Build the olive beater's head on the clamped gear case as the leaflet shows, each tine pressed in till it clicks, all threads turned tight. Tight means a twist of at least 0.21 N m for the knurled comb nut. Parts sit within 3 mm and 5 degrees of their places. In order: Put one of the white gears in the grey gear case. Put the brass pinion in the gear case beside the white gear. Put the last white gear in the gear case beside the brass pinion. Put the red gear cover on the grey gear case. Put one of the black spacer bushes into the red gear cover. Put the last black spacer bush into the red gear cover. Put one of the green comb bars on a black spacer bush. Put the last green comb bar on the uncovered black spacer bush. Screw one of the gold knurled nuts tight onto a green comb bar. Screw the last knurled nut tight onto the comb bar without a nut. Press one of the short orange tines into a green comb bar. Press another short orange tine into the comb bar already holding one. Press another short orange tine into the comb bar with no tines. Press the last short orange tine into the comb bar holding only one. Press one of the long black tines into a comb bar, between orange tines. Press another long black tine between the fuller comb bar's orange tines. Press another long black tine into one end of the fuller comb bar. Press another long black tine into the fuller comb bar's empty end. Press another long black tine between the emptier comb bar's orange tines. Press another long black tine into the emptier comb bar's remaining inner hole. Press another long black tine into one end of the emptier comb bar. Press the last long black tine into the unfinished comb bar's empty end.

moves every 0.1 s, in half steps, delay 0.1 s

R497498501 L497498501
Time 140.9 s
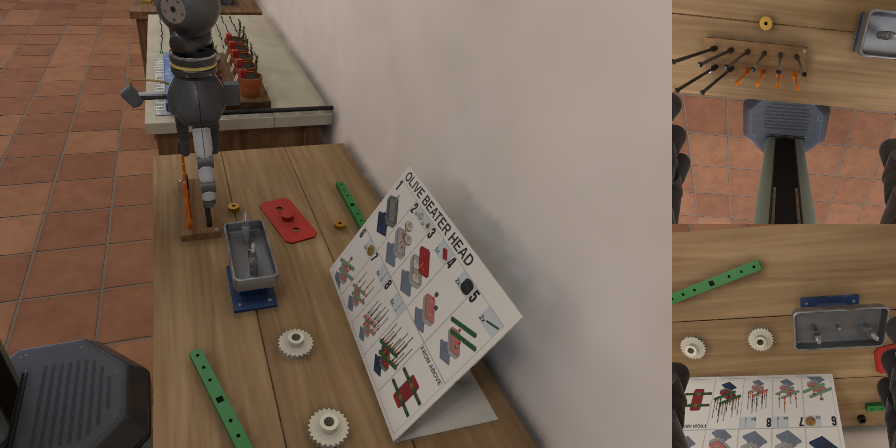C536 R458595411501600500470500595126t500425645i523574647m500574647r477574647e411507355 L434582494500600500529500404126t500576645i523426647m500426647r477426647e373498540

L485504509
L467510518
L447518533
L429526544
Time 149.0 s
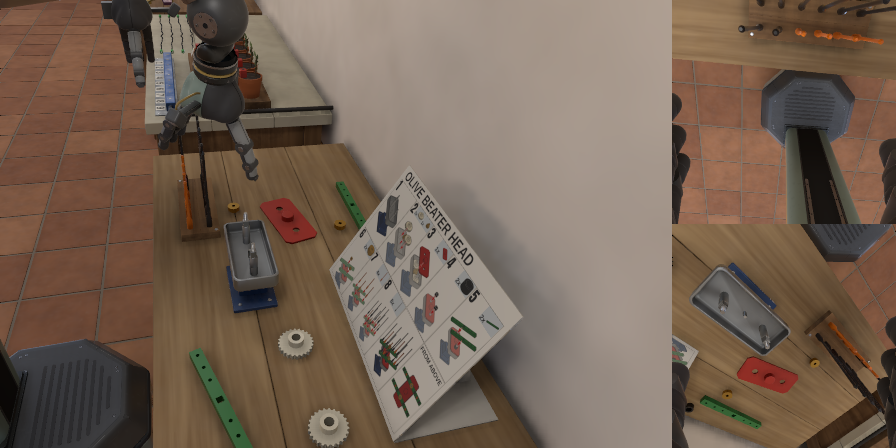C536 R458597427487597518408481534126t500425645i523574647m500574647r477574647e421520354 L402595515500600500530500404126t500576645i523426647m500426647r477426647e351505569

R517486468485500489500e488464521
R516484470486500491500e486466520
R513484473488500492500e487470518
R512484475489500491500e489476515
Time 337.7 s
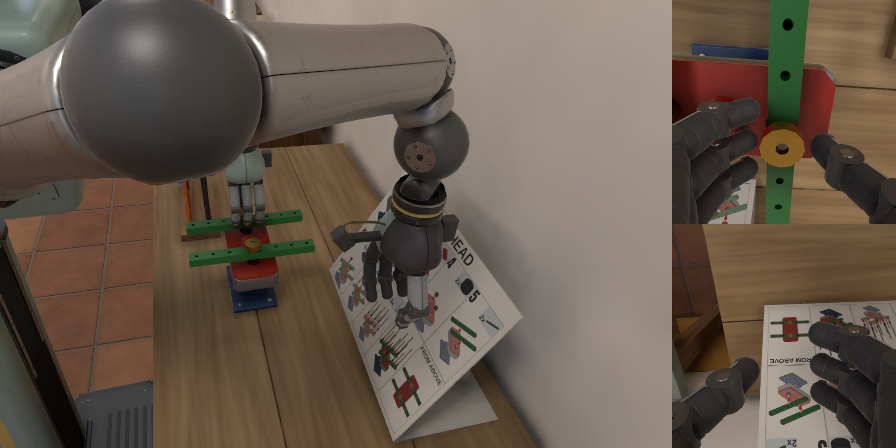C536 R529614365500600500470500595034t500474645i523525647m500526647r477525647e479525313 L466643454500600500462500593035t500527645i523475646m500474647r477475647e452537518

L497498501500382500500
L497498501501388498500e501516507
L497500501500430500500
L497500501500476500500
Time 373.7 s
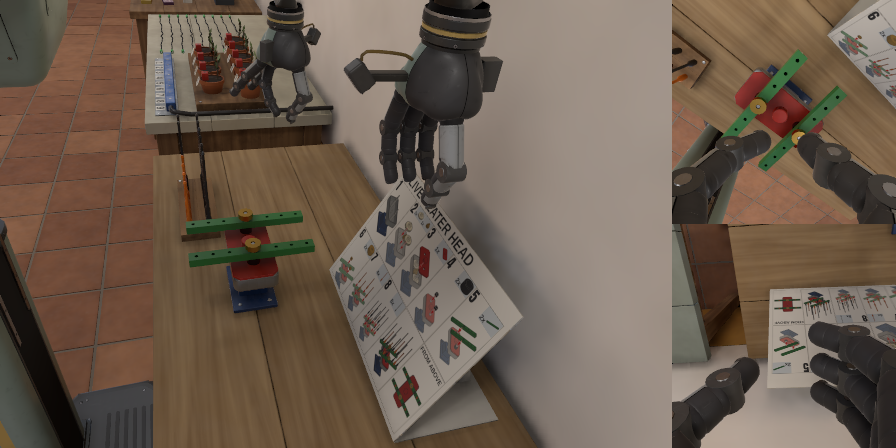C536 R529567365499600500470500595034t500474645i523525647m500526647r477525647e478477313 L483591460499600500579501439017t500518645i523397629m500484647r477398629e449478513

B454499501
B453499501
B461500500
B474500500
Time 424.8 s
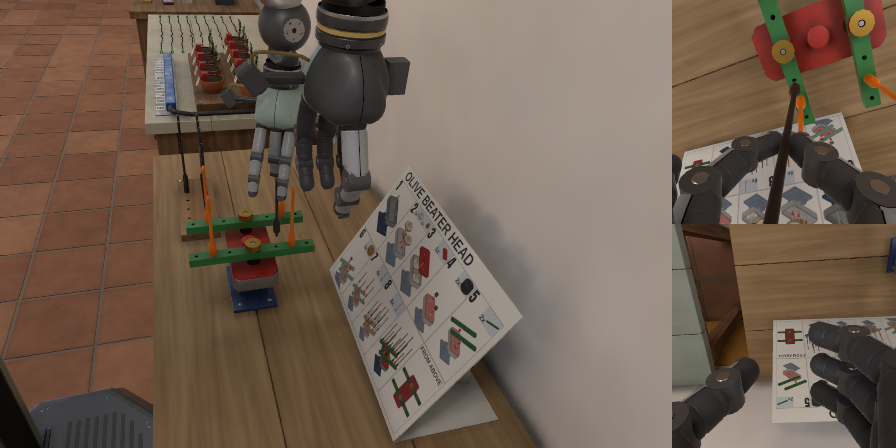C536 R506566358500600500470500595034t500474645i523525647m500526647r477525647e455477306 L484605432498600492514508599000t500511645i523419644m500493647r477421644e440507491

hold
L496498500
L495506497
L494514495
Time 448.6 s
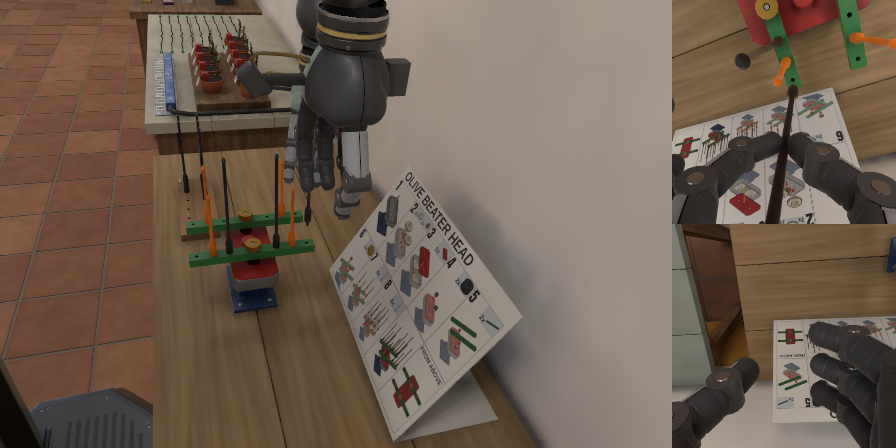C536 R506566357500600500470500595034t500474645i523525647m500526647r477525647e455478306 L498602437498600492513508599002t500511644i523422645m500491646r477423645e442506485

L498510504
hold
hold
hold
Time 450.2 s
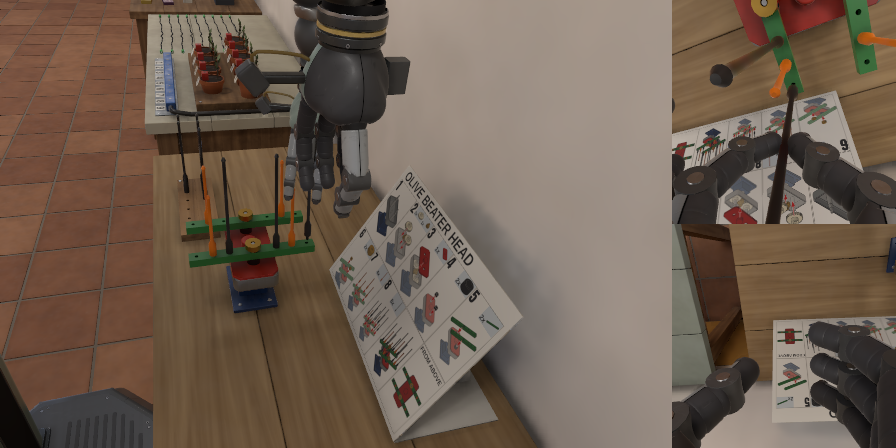C536 R506566357500600500470500595034t500474645i523525647m500526647r477525647e455477306 L498609437499600492513508599002t500511644i523422645m500491646r477423645e442510485

L497510501
L497512501
hold
L495502502
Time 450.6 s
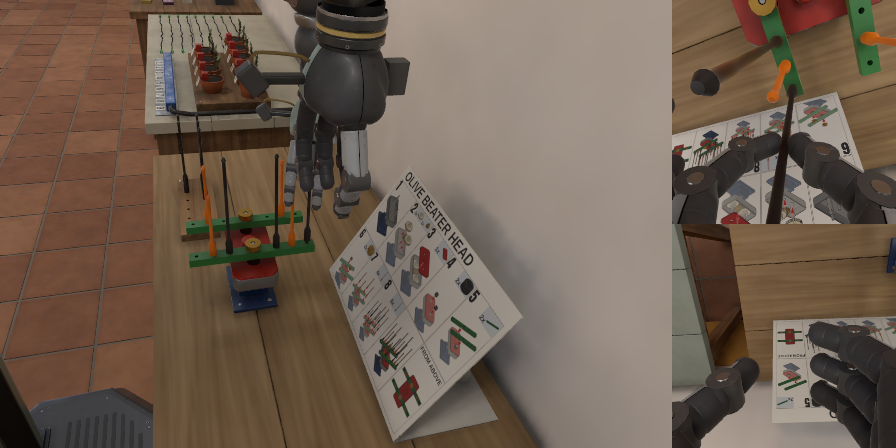C536 R506566357500600500470500595034t500474645i523525647m500526647r477525647e455477306 L498612437499600492513508599002t500511644i523422645m500491646r477423645e442512484

hold
hold
Lt500495498m500507497
L497500501t500498499m500503499
L497502501t500501500m500499500
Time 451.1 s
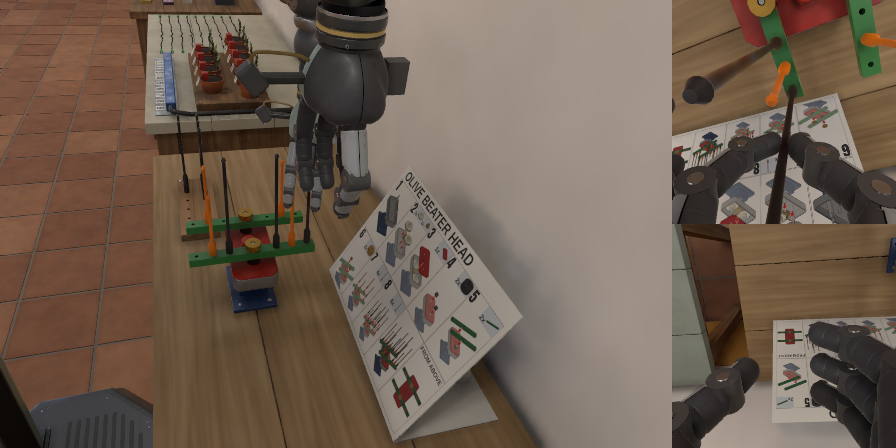C536 R506566357500600500470500595034t500474645i523525647m500526647r477525647e455477306 L498613437499600492513508599002t500511644i523422645m500491646r477423645e442512484

L497504501502500501500
L497512501507500499500t500501500m500499500
L496520500512500499500t500501500
L496522500512500499500t500504500m500497500
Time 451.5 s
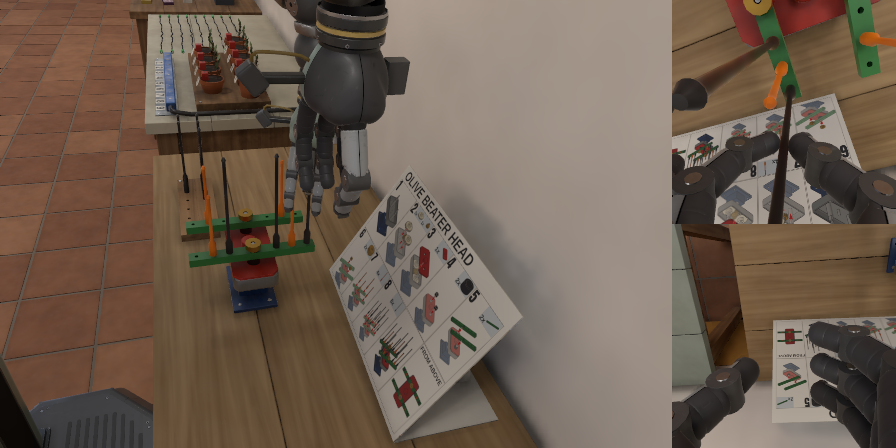C536 R506566357500600500470500595034t500474645i523525647m500526647r477525647e455477306 L498615437499600495513505599005t500512645i523422645m500490646r477423645e443513482

L498518499510500498500t500506500i500492496m500494500r500492496
L497516501i500486492m500494500r500486492
L497516503i500486492r500486492
L497516503i500487492r500484490
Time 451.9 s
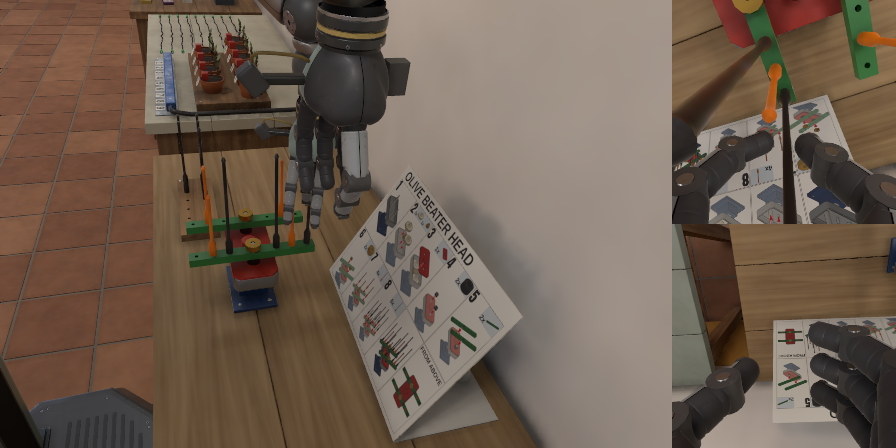C536 R506566357500600500470500595034t500474645i523525647m500526647r477525647e455477306 L498620437500600501513499599015t500517645i523414641m500485646r477414641e444515477

L497520503i500490493r500487492
L495524502i500491494m500499500r500490493
L493526501i500493494r500495496
Li500495496r500498498
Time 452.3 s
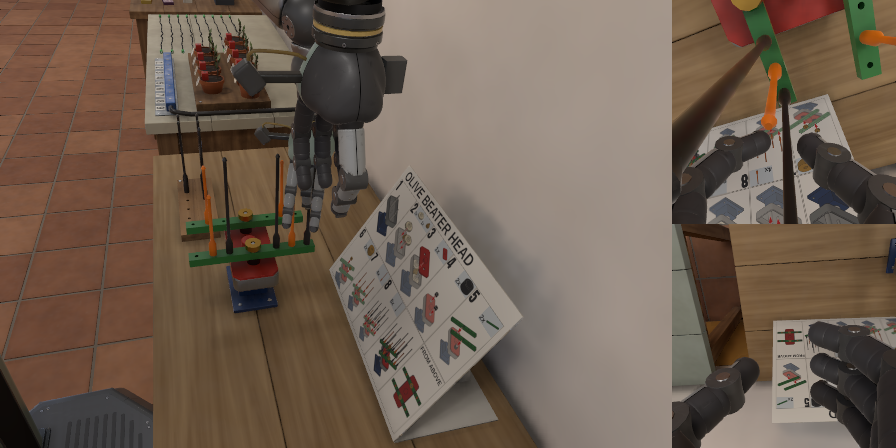C536 R505566357500600500470500595034t500474645i523525647m500526647r477525647e456477306 L498621436501600501513499599018t500518645i523399631m500483646r477399631e444517477

L496524505
hold
Li500496496r500498498
L494520504t500501500m500499500r500497497
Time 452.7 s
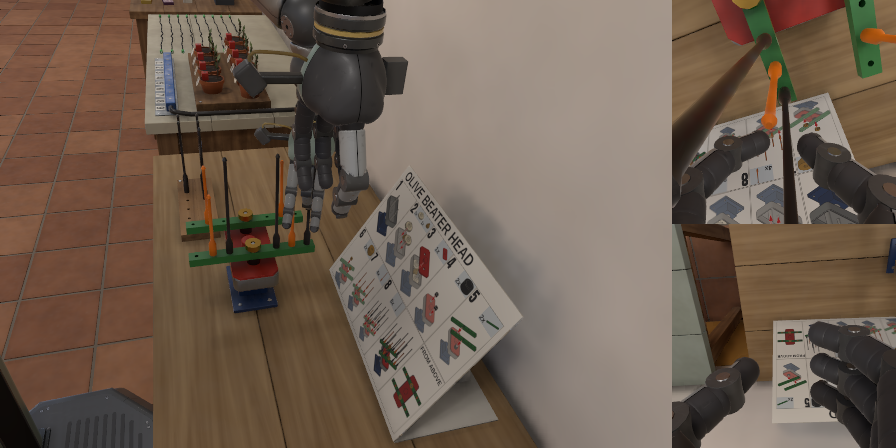C536 R505566357500600500470500595034t500474645i523525647m500526647r477525647e456477306 L498621437502600501513499599018t500518645i523400632m500483646r477400631e444517477

L494502504
L494474504
L497436503
L497406501
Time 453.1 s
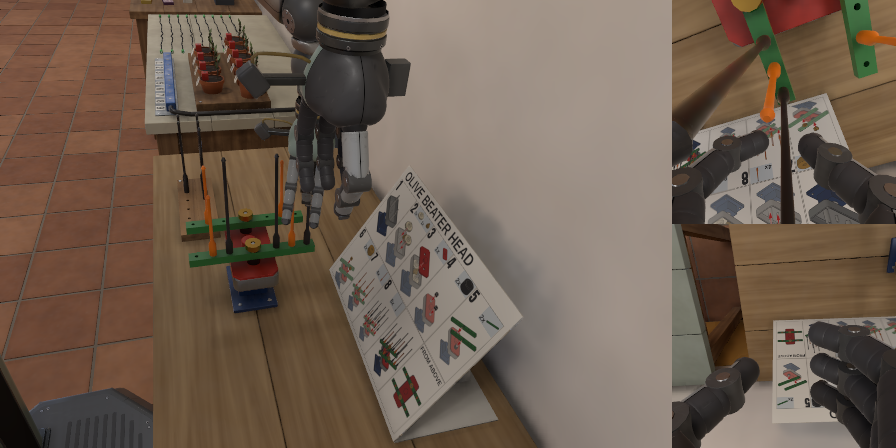C536 R506566357500600500470500595034t500474645i523525647m500526647r477525647e456477306 L498617437500600501513499599019t500519645i523400632m500482646r477400631e444516478

L493398501e496438505
L490404502e494440504
L487422509e490440507
L480444524499500502500e486448520
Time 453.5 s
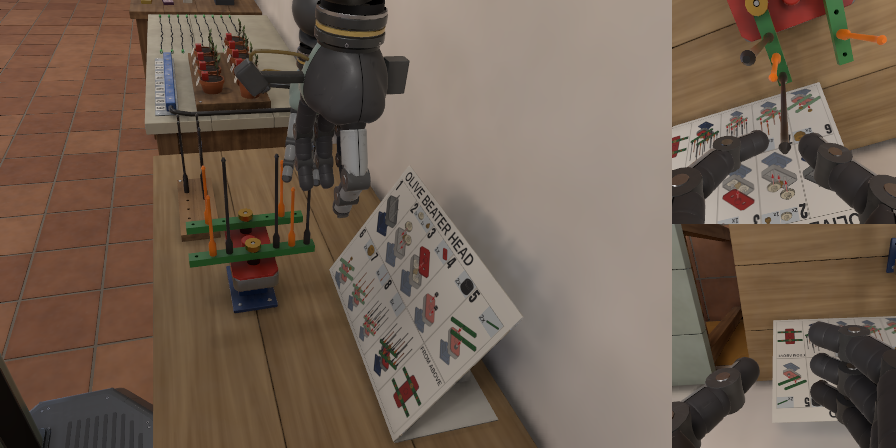C536 R506566357500600500470500595034t500474645i523525647m500526647r477525647e455477306 L498597437501600501513499599019t500519645i523400632m500482646r477400631e442502481

L464464549499502502500e481464551
L449478569499506502500e473476578
L438488582497508501500e465482590
L432496585497510501500
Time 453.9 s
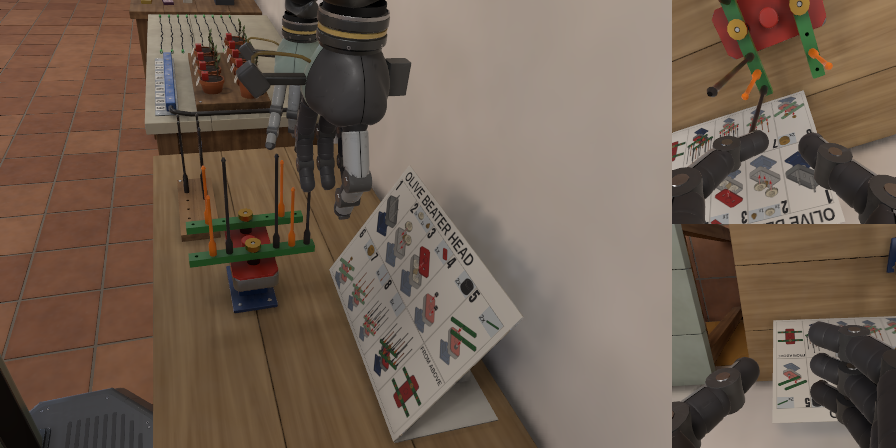C536 R506566357500600500470500595034t500474645i523525647m500526647r477525647e455477306 L488589451500600500516500599020t500519645i523400632m500482646r477400631e435492498

L430504585497512503500
L430508585497514503500
L432514581497516503500
L432522581497516503500
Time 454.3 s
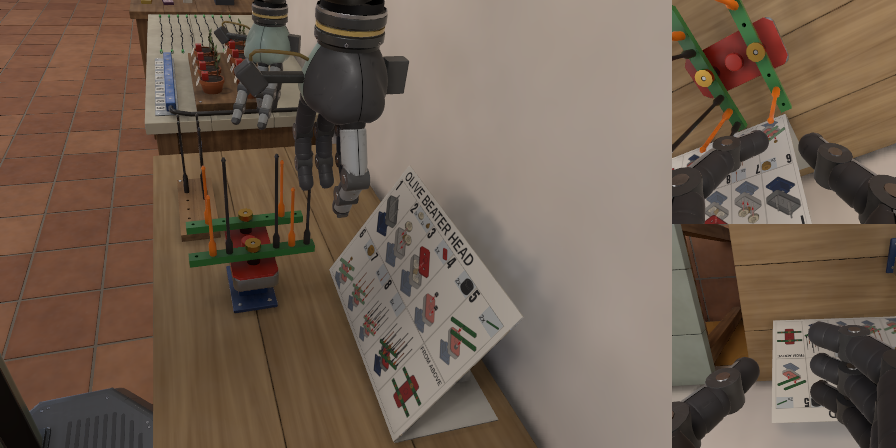C536 R506566357500600500470500595034t500474645i523525647m500526647r477525647e455477306 L475591467499600498525503597020t500519645i523400632m500482646r477400631e427491514

L433530579497516503500
L431534578497516501500
L430538576497516501500
L431540574497516503500
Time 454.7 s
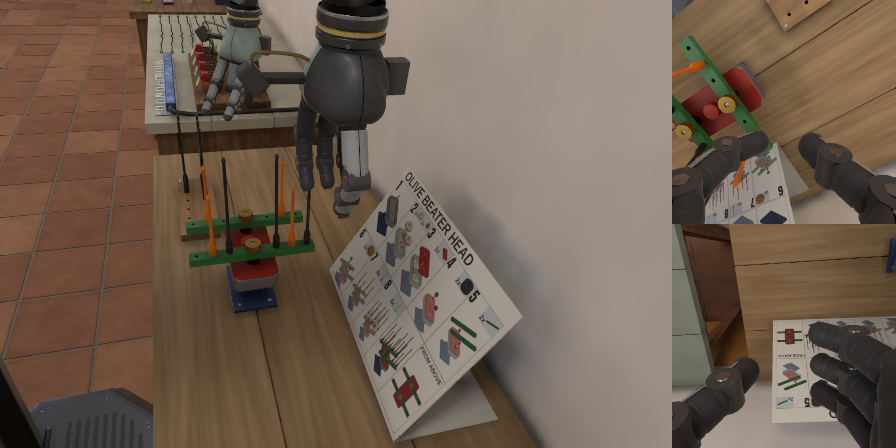C536 R506566358500600500470500595034t500474645i523525647m500526647r477525647e455478306 L461598484498600495537505593020t500519645i523400632m500482646r477400631e413495530

L431540574497516503500
L430540571497514501500
L431540569497512501500
L432542570497508501500
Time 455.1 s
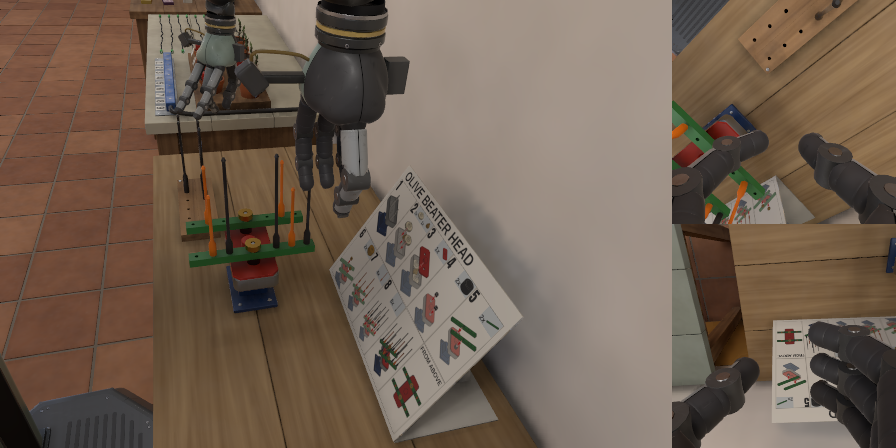C536 R506566358500600500470500595034t500474645i523525647m500526647r477525647e455478306 L445608502496600493548508587020t500519645i523400632m500482646r477400631e393502545

L433546568498504499500e422548535
L439548560500502500500e429550529
L451554548e452546518
L471558530e480542506
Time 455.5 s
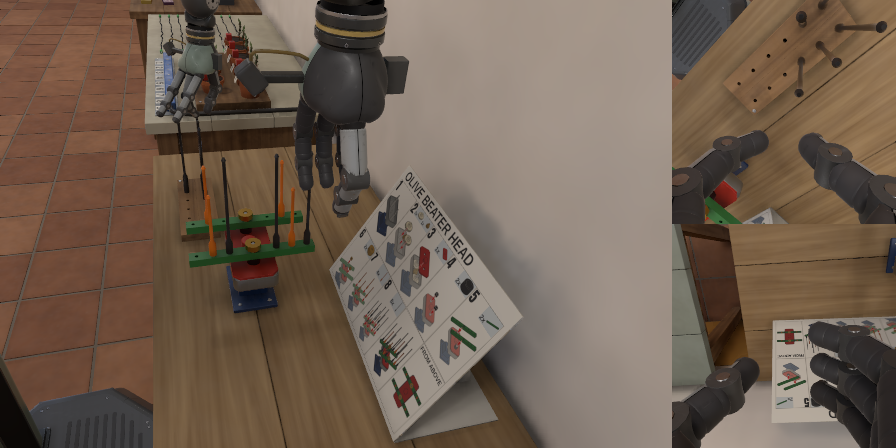C536 R506566358500600500470500595034t500474645i523525647m500526647r477525647e455478306 L433617514496600492550509586020t500519645i523400632m500482646r477400631e380509550

L485574513e505536498
L495586502
L499582497
L498570499
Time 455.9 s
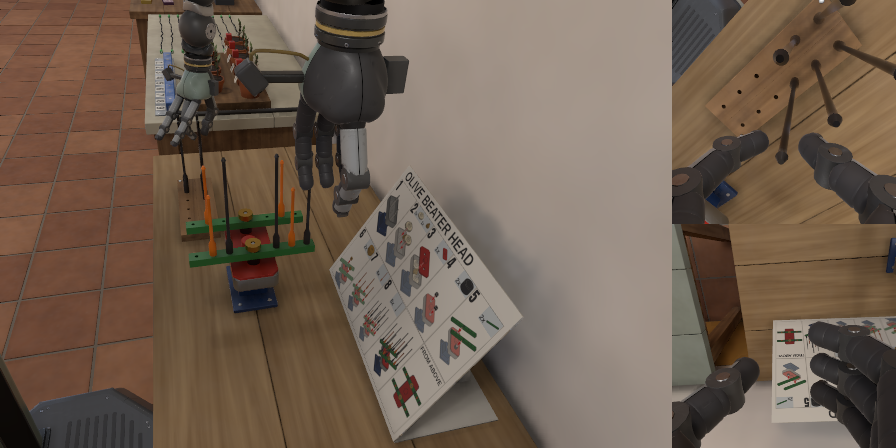C536 R506566358500600500470500595034t500474645i523525647m500526647r477525647e456477306 L430634517495600492550509586020t500519645i523400632m500482646r477400631e380518550

L496552498e512540492
L496536498501500498500
L496518500
hold
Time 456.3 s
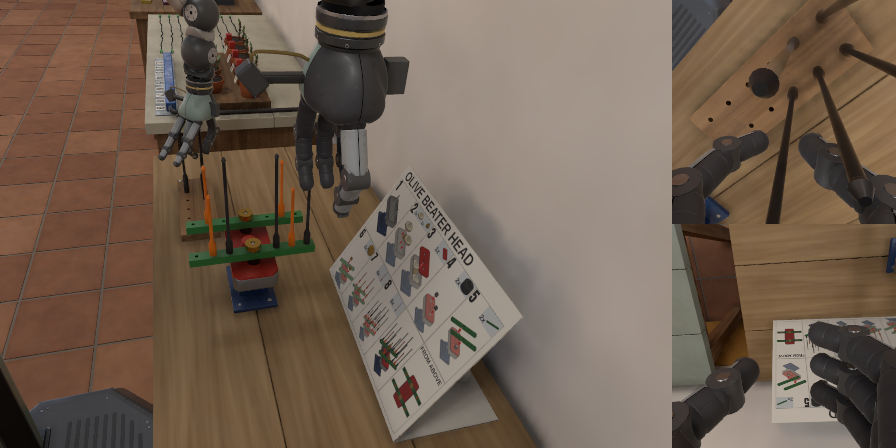C536 R506566358500600500470500595034t500474645i523525647m500526647r477525647e455477306 L430645517495600493550509586020t500519645i523400632m500482646r477400631e382525549

hold
hold
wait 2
L500500496
hold
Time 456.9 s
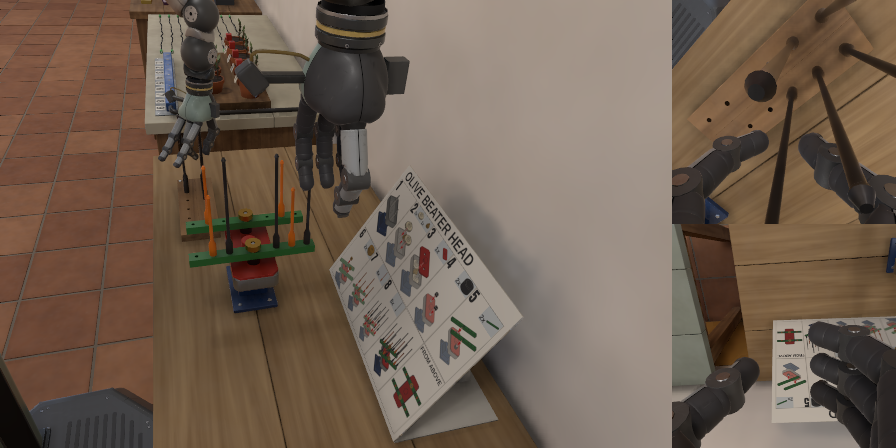C536 R506566358500600500470500595034t500474645i523525647m500526647r477525647e455477306 L431645517496600493550509586020t500519645i523400632m500482646r477400631e383526549

hold
hold
L499496502t500497500i500497498m500503500r500498498
Lt500496500m500505500
Lt500496500
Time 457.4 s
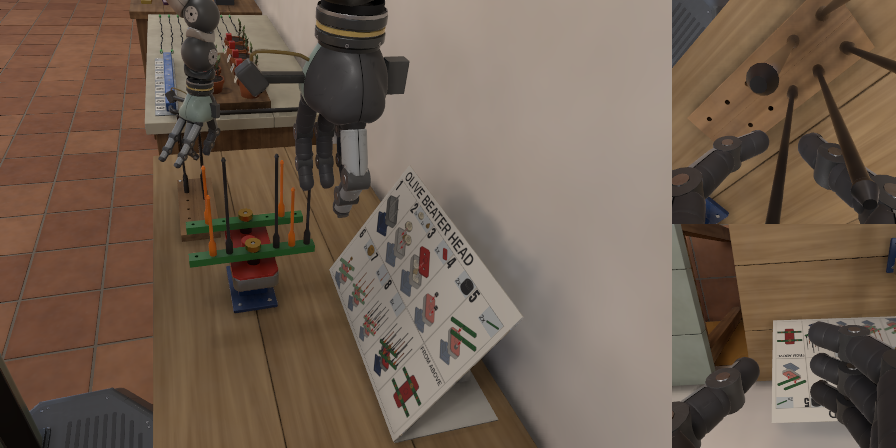C536 R506566358500600500470500595034t500474645i523525647m500526647r477525647e455477306 L431645517496600493550509586018t500518645i523399631m500483646r477400632e383526549

Lt500496500m500505500r500497497
Lt500496500m500505500
L498496499t500496500m500505500
L498482499t500496500m500505500
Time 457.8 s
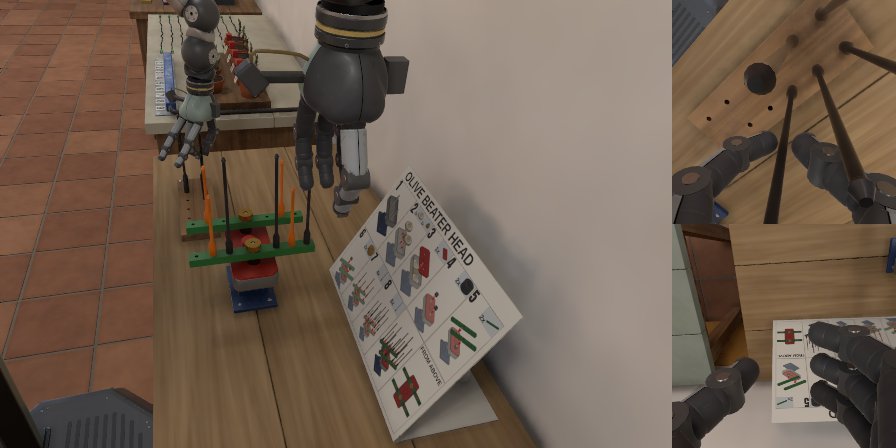C536 R506566358500600500470500595034t500474645i523525647m500526647r477525647e455477306 L431645517496600493550509586008t500514645i523398629m500489647r477401632e383526549

L499466497t500496500m500505500
L500452487t500499500m500501499
L503442470t500497499i500502501m500506497r500497498
L507438446500498500500t500494497i500506505m500511495r500501500
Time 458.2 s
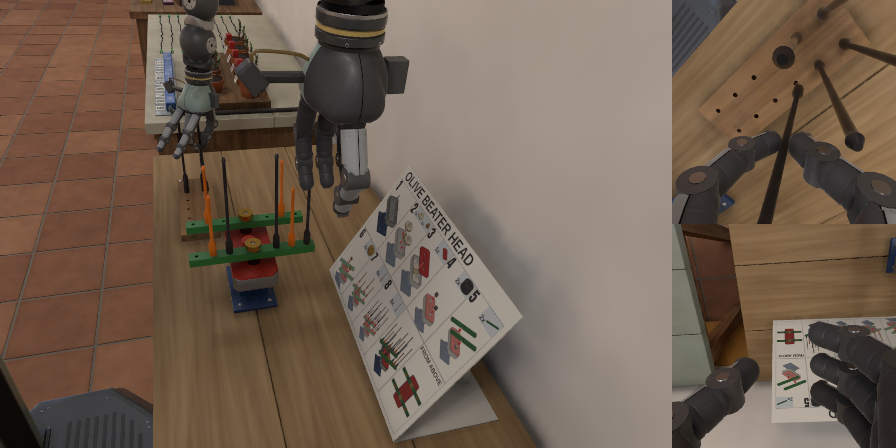C536 R506566358500600500470500595034t500474645i523525647m500526647r477525647e455477306 L431637515496600493550509586004t500512645i523398629m500490647r477401632e381523550

L511440424500496500500t500493497i500506505m500512495r500505504
L512446411500494500500t500493497i500506505r500506505e549484485
L513452405500490500500i500506505r500506505e560482479
L514452403500488500500t500493497i500507505r500507505
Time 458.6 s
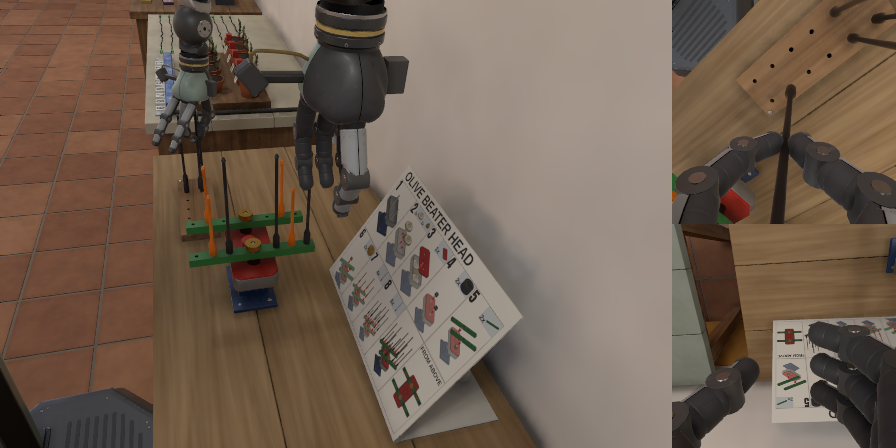C536 R506566358500600500470500595034t500474645i523525647m500526647r477525647e455477306 L433625498496600493547508588001t500511645i523404634m500492646r477404635e386519548

L512452407500488500500i500507504
L513452405500486500500i500507504r500505503
L512454407500486500500i500507504r500505503
L512454407500486500500i500507504r500505503
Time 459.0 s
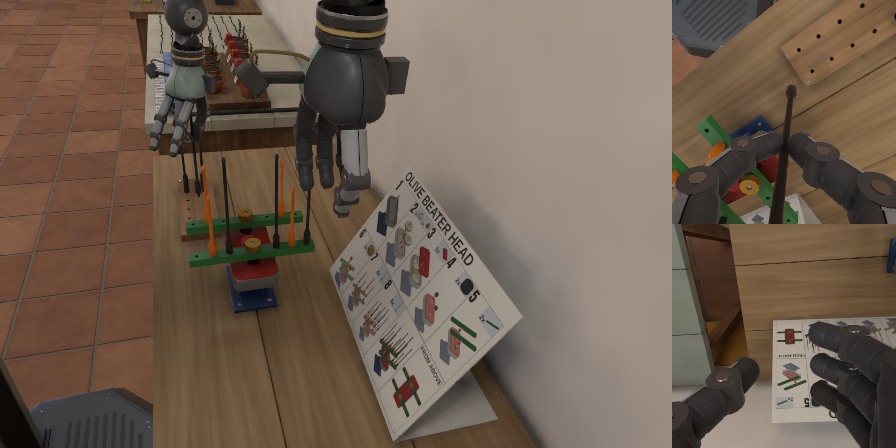C536 R506566358500600500470500595034t500474645i523525647m500526647r477525647e455478306 L437615478497600493538508592001t500511645i523412640m500492646r477411640e401516542

L513454405499486502500i500507504r500505503e578466441
L514454403499484502500i500507504r500504502e578450435
L515458406500484500500e571462427
L518464405498486499500e564474424
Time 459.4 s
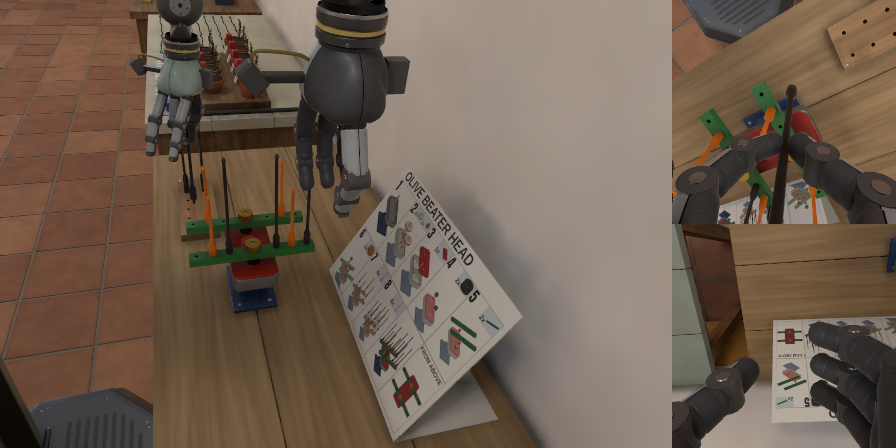C536 R506566358500600500470500595034t500474645i523525647m500526647r477525647e455477306 L440605457497600492527508596001t500511645i523420644m500492646r477417643e417509529

L518470403498488499500r500503501e561464416
L524476401498488499500e559468406
L526490406500488500500e552490412
L523504422498490499500r500503501e538508427
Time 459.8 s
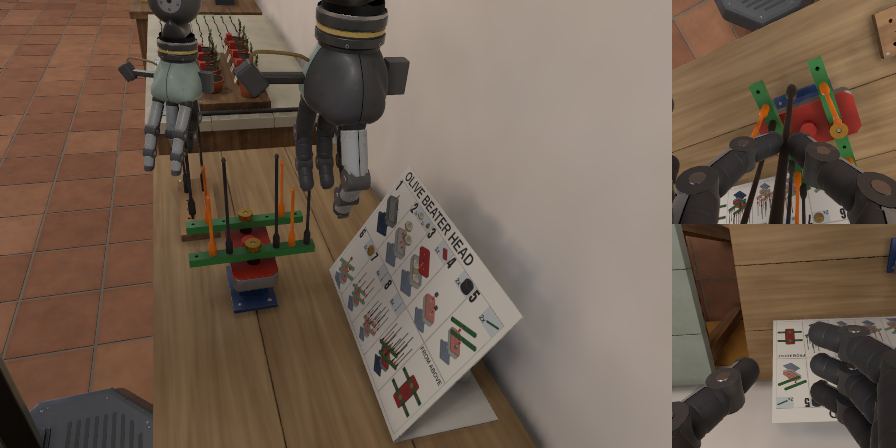C536 R506566357500600500470500595034t500474645i523525647m500526647r477525647e455477306 L445600435498600492518508598001t500511645i523422645m500492646r477420644e431502511

L517518440498494499500
L510526463
L503526484498498499500
L500516496
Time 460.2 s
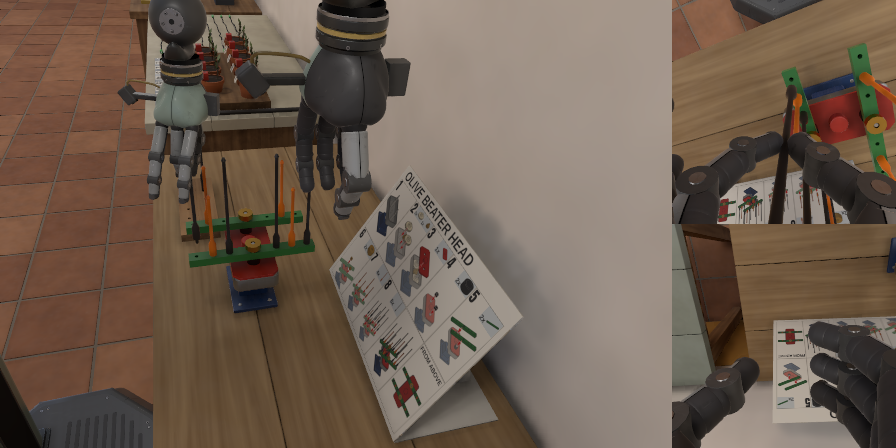C536 R506566357500600500470500595034t500474645i523525647m500526647r477525647e455477306 L449604423498600492514508599001t500511645i523422645m500492646r477422645e438505497

hold
hold
hold
hold
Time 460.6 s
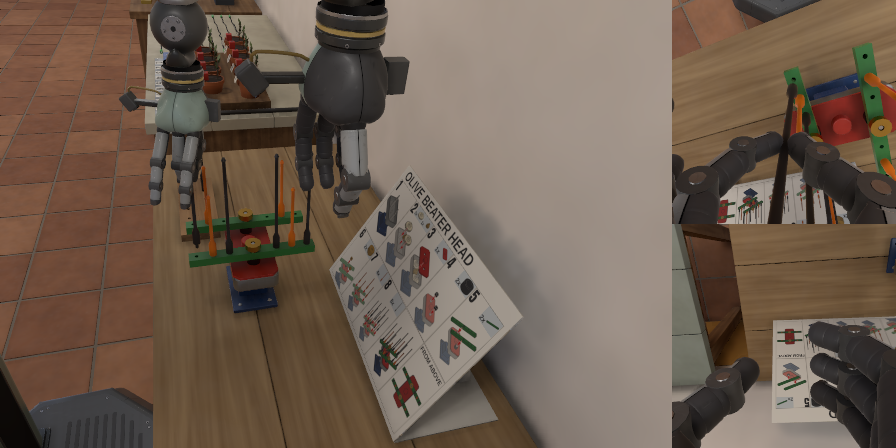C536 R506566358500600500470500595034t500474645i523525647m500526647r477525647e455477306 L449605423499600491513509599001t500511645i523422645m500492646r477422645e439507497

hold
L496500505
hold
hold
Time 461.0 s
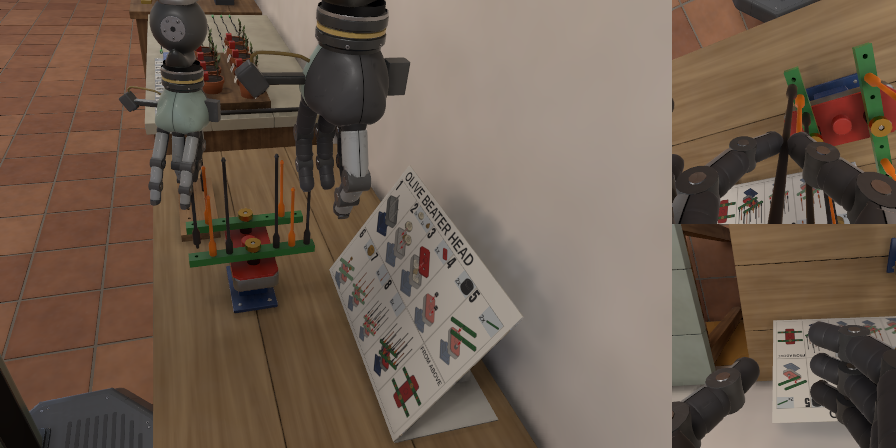C536 R506566357500600500470500595034t500474645i523525647m500526647r477525647e455477306 L449605423499600491513509599001t500511645i523422645m500492646r477422645e439507497

hold
hold
L493506501
L488512501
L490514502
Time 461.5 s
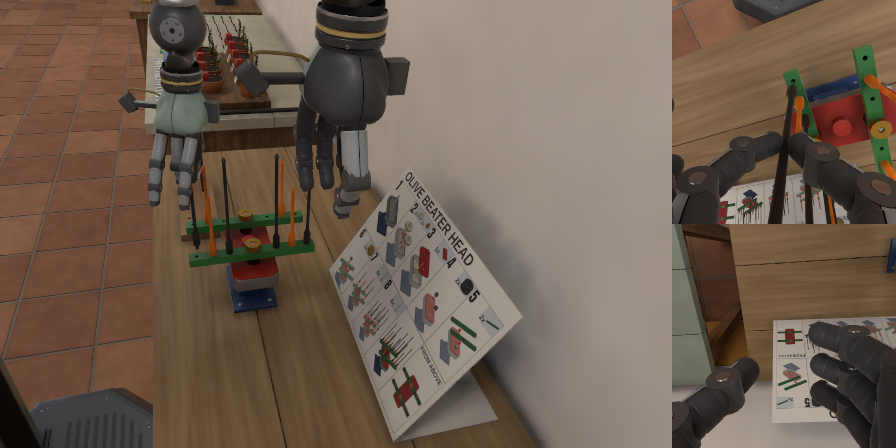C536 R506566357500600500470500595034t500474645i523525647m500526647r477525647e455477306 L448606423499600491513509599001t500511645i523422645m500492646r477422645e439507497

L495514502
L497514501
L497512501
L497512501
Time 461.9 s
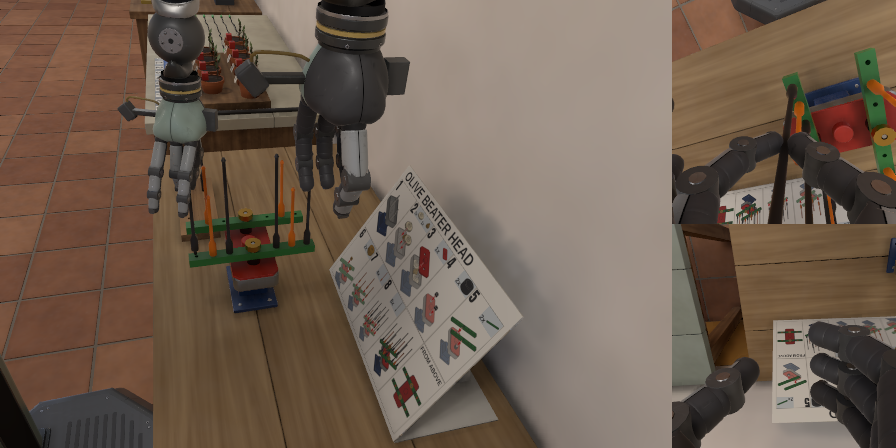C536 R506566357500600500470500595034t500474645i523525647m500526647r477525647e455477306 L448610423499600491513509599001t500511645i523422645m500492646r477422645e439510497

L497512501
hold
hold
hold
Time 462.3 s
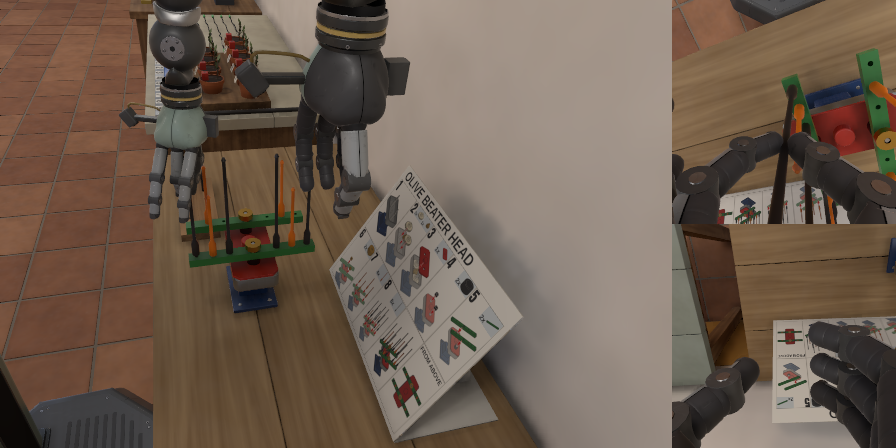C536 R506566357500600500470500595034t500474645i523525647m500526647r477525647e455477306 L448612423499600491513509599001t500511645i523422645m500492646r477422645e439511496

L497500501t500496498m500505498
L497502501t500499500m500501500
L497502501t500501500m500499500
L497504501503500499500t500501500
L497514501507500499500t500501500m500499500
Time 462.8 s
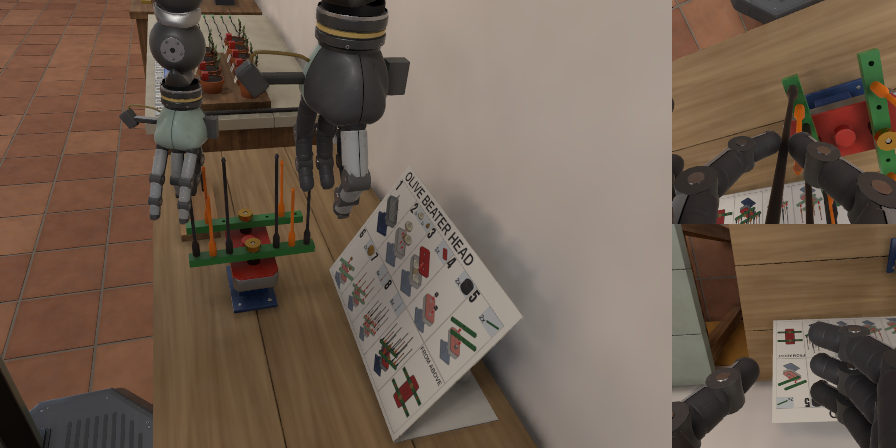C536 R506566357500600500470500595034t500474645i523525647m500526647r477525647e455477306 L448612423499600491513509599004t500512645i523422645m500490647r477422645e439512496

L496522498512500497500t500502500
L497524497512500497500t500506500i500498499m500495500r500498499
L499520497510500498500t500507500i500487493m500493500r500488494
L497518501t500505500i500483490r500483491
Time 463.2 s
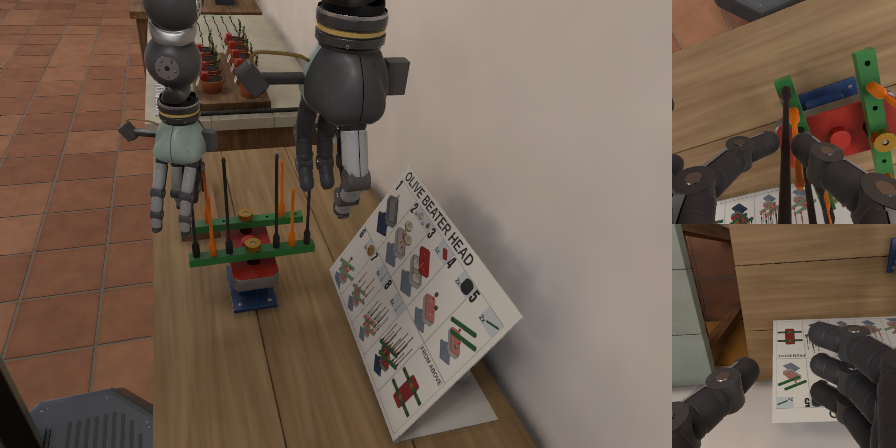C536 R506566357500600500470500595034t500474645i523525647m500526647r477525647e455477306 L448617422500600499513501599009t500515645i523421645m500488647r477422645e441513489

L497516503i500483489
L497518503i500487490r500487491
L497518503i500491493r500492494
L497520503i500494495r500494495
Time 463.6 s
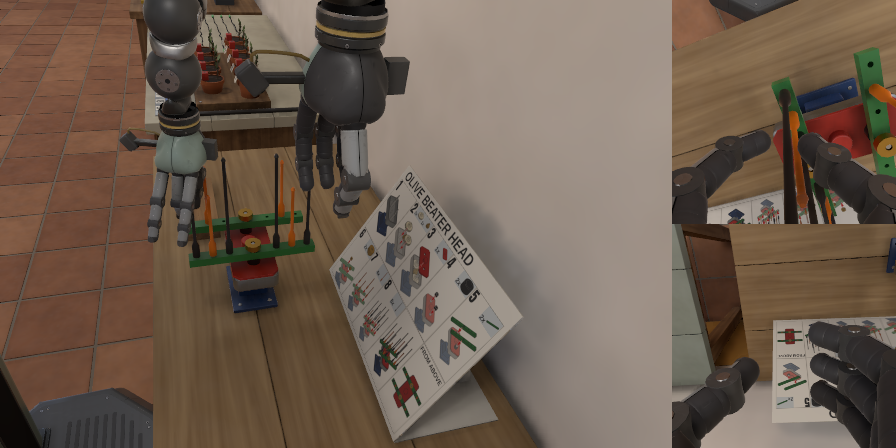C536 R506566358500600500470500595034t500474645i523525647m500526647r477525647e455477306 L448620422501600500513500599018t500519645i523402633m500483647r477403634e442516487

L497524503r500496496
Li500499499
Li500498498r500497497
hold
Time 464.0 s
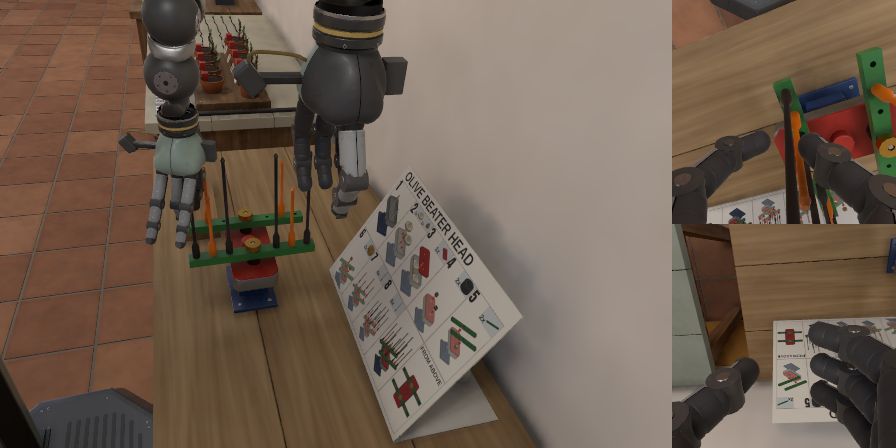C536 R505566357500600500470500595034t500474645i523525647m500526647r477525647e456477306 L448621422501600500514499599018t500519645i523400631m500483647r477401633e442516487

hold
L497498505t500501500m500499500e502494496
Re501500503 L496472505e499476502
L497436501e497458507
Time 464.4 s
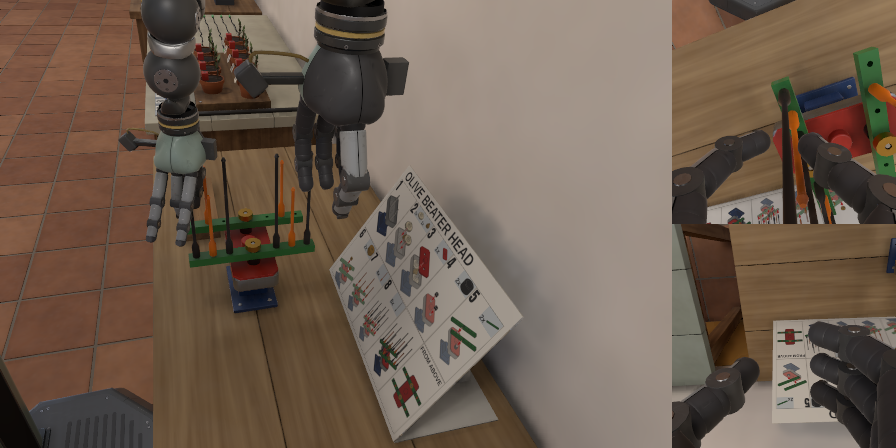C536 R506566357500600500470500595034t500474645i523525647m500526647r477525647e456477306 L448620422501600501514499599019t500519645i523400631m500483647r477401632e442515487

L497406501e493422510
L495400502r500496496e489406504
L493408501e487420505
L492426512e482432510
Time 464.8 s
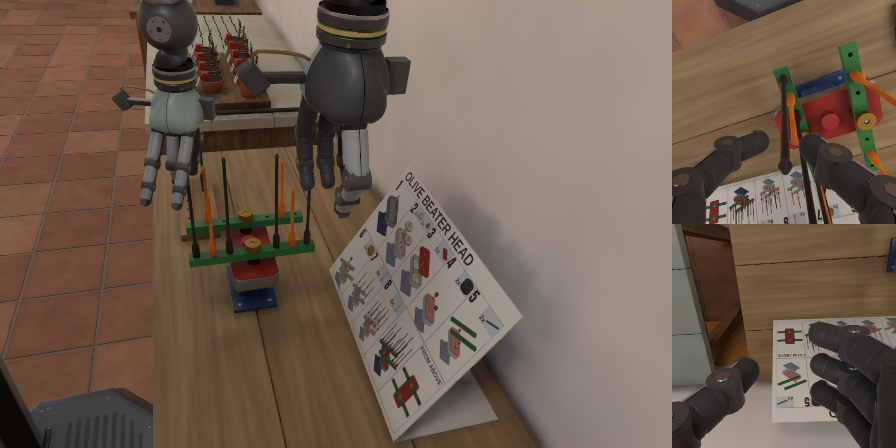C536 R506566357500600500470500595034t500474645i523525647m500526647r477525647e455477306 L448601422501600500514499599020t500520645i523400631m500482647r477401632e440501488

L491448529501502503500e478440519
L484468554499512502500e472458547
L473482578499526502500e466474570
L465496596501538503500e461488581
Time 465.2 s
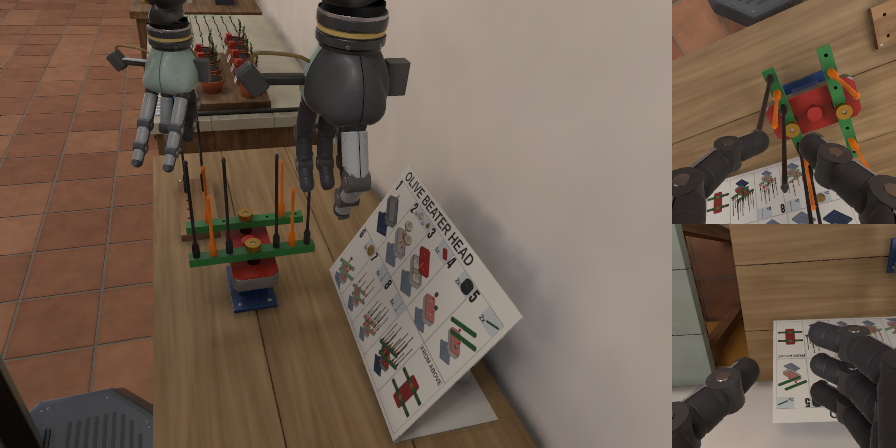C536 R506566357500600500470500595034t500474645i523525647m500526647r477525647e455477306 L445591430500600501520499598020t500520645i523399631m500482647r477401632e435488494

L462506601501546503500e455494587
L463512600498554504500e450502585
L465514600500560504500e445510585
L467518601500562504500e440518582
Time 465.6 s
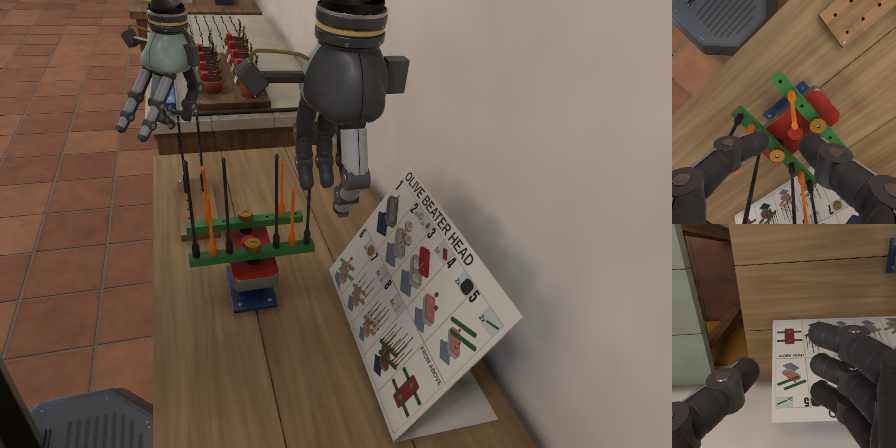C536 R506566358500600500470500595034t500474645i523525647m500526647r477525647e455477306 L438592452498600500554501584020t500520645i523399631m500482647r477401632e425486513

L467520601500564504500e435520580
L467524599498566504500e431520574
L470530599498568504500e430518567
L470532599498568504500
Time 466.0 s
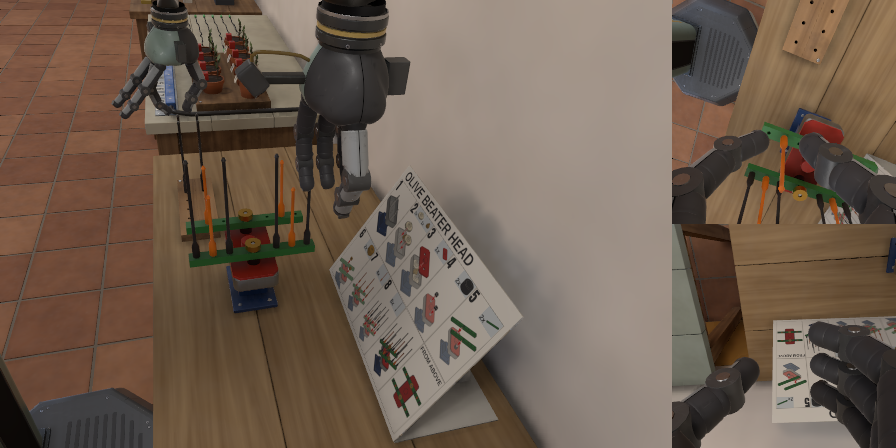C536 R506566357500600500470500595034t500474645i523525647m500526647r477525647e455477306 L432597474496600501587503549020t500520645i523399631m500482647r477401632e411490531

L469534596498564504500e424538560
L470534594498560504500e419548557
L466538597497558505500e419542546
L467538595497550503500e416538538
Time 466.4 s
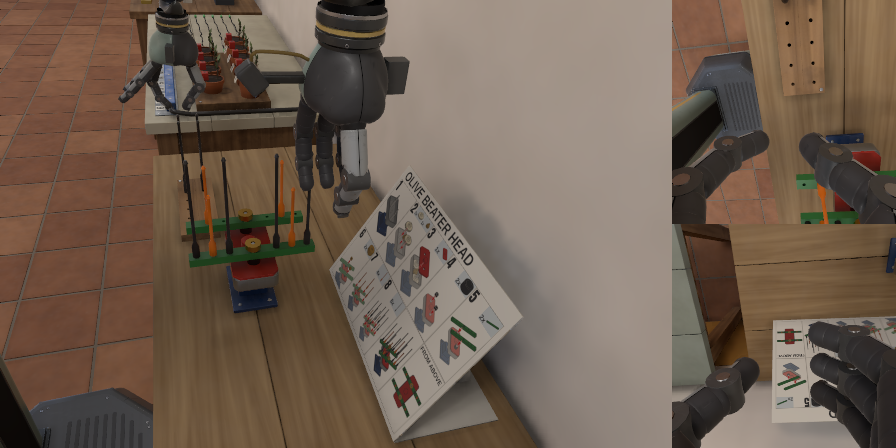C536 R506566358500600500470500595034t500474645i523525647m500526647r477525647e455477306 L426605495494600501600506504020t500520645i523399631m500482647r477401632e393497544

L468538593497544503500e420540531
L468542589499530502500e425546525
L471546581500518500500e438544515
L479550561e461538508
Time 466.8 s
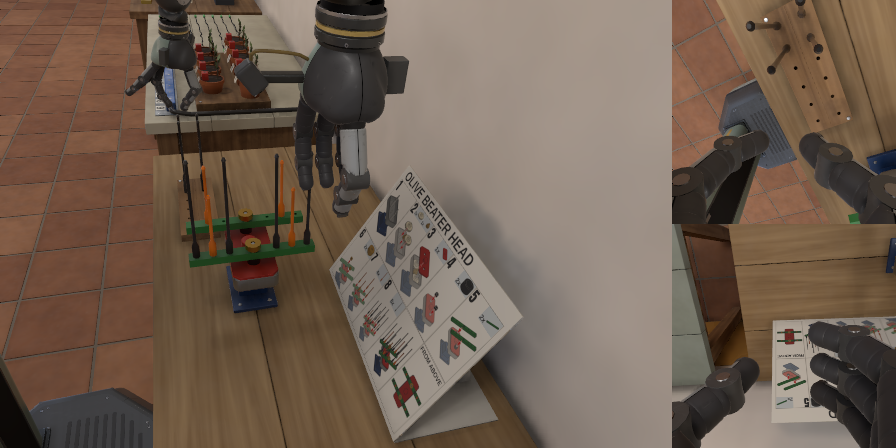C536 R506566358500600500470500595034t500474645i523525647m500526647r477525647e455477306 L419614516492600501597508477020t500520645i523399631m500482647r477401632e374507551

L486558540e485540504
Re503500503 L492572516e507544499
L497584503502500501500e524548496
L498582499e527546495
